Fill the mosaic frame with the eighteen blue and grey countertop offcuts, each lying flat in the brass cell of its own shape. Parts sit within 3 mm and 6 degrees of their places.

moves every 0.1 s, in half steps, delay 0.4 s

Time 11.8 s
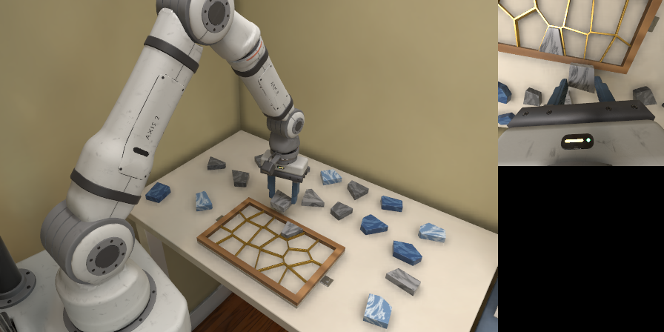C535 R520669449500600500409500541052e482537408

R504502382
R504504391498502499500
R505508404
R505508430
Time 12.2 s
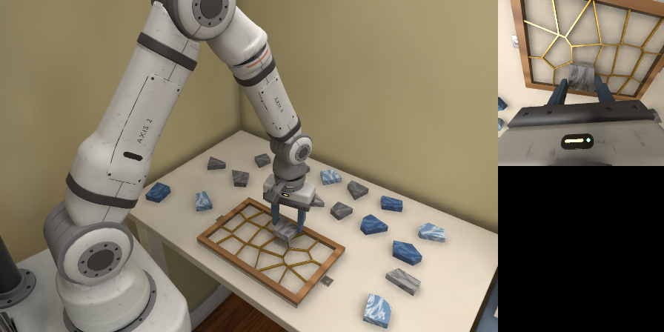C535 R522669422500600501410500543052e483531394

R504506456
R503504479
hold
hold
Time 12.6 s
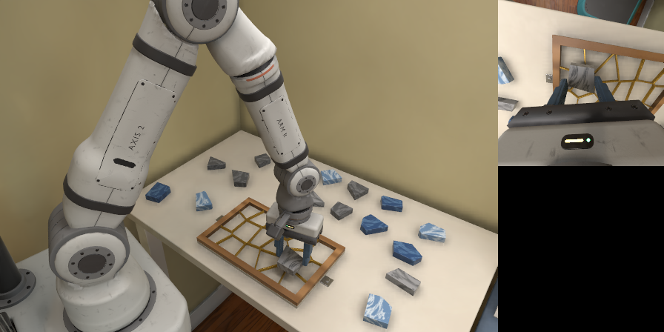C535 R523670399501600501410500544052e485529382

hold
R500504500
R500510500499502502500
R500514500
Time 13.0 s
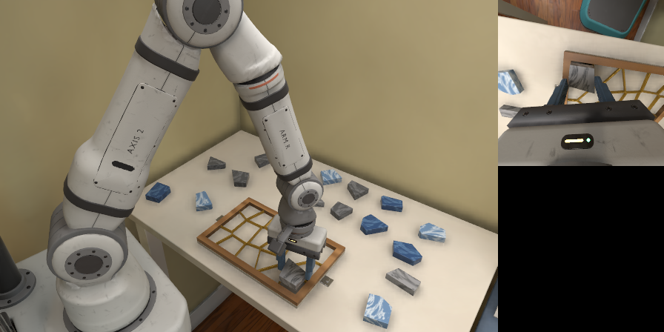C535 R523672393501600500410501544052e486529379

R499516502
R500516500
R500514500
R500510500
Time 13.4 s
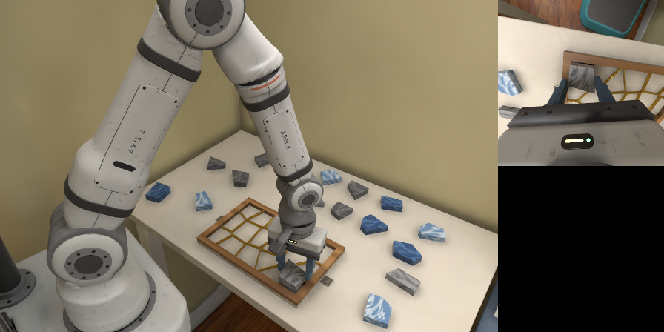C535 R523673393500600500410500544052e488530380

R500506500502500501510
R500502500502500501505
hold
hold
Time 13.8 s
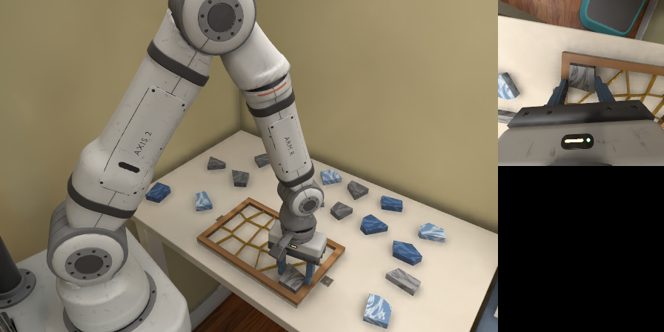C535 R523676393500600500410500544052e491532381

hold
hold
R500498500
R500488500
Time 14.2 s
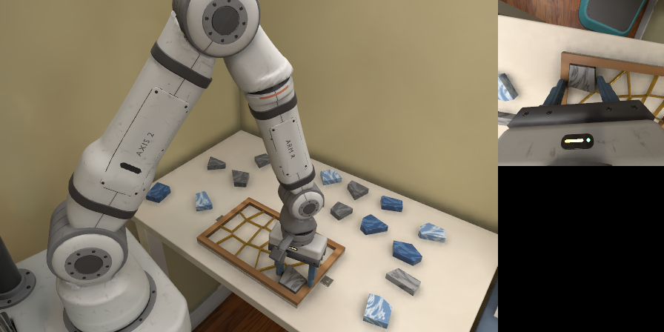C535 R523677393499600500410499544060e492533381

R502480501
R514478504500504500500
R533480510500508500530
R562484518500516500500
R585490526500522500500
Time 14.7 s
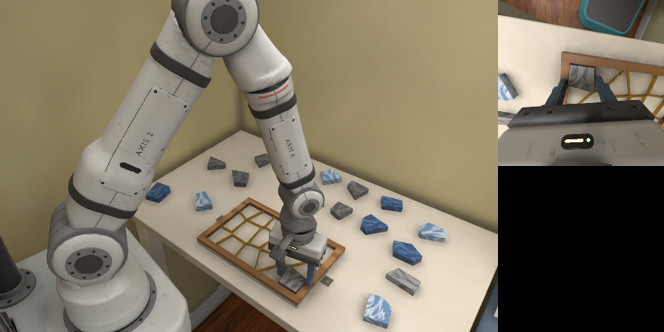C535 R523676393499600500410499544057e491532381

R604496532498526499500
R615498535498530499500
R619500537501530498500
R621500538501530498500
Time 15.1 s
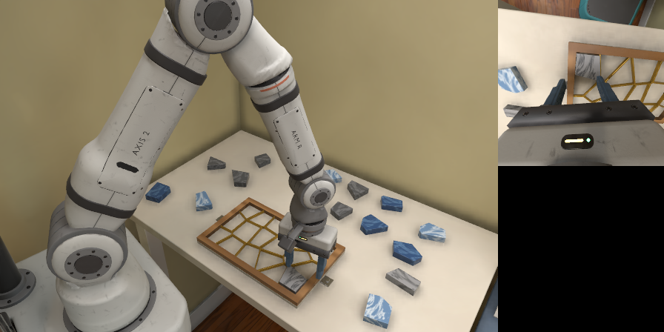C535 R531672395499600500414499550065e490532380

R619502537500530500500
R617504536500530500500
R610508533501528498500
R596510529501524498500
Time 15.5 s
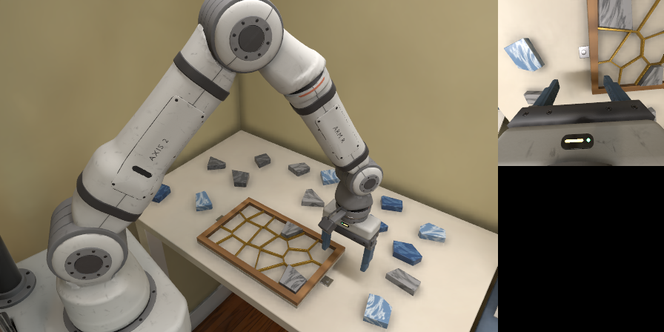C535 R555671403500600500426500567087e501540384

R569508522501518498500
R544506515501512498500
R521502507
hold
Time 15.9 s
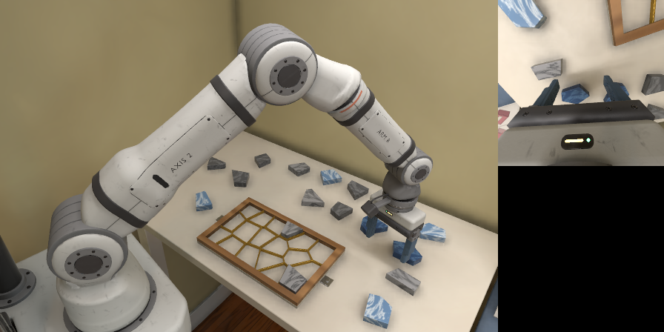C535 R580672411499600500443500582087e513555387

R500500500
hold
hold
R498508499
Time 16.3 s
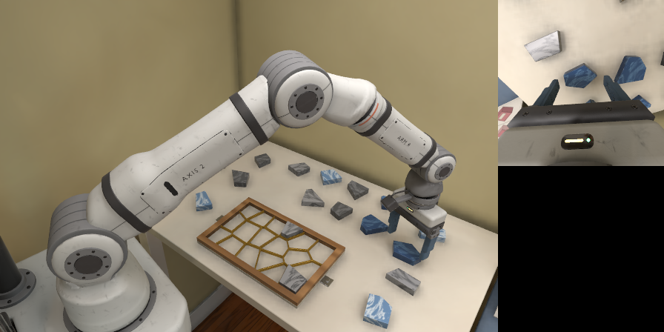C535 R591673414499600500451500587087e519564389

R498516499
R498520499
R500518500
R500512500
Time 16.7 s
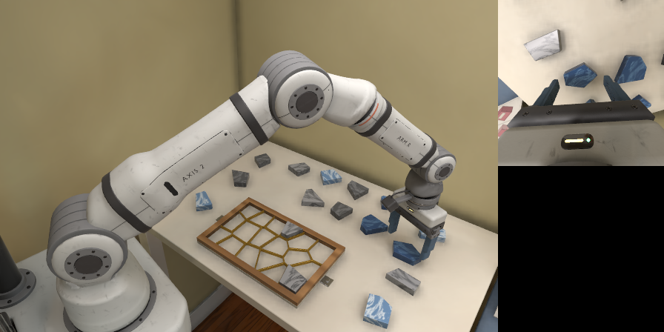C535 R591674414500600500451500587087e519564389

R500508500
hold
R500502500501500498460
R500502500501500498460
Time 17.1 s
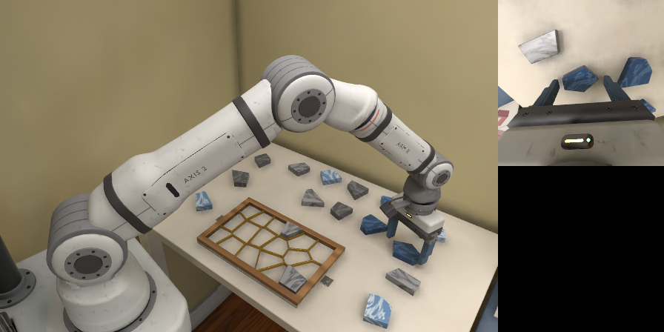C535 R591678414500600500451500587087e520566389

R498500499500500500460
R498500499500500500460
R500498500500500500460
R500500500500500500490
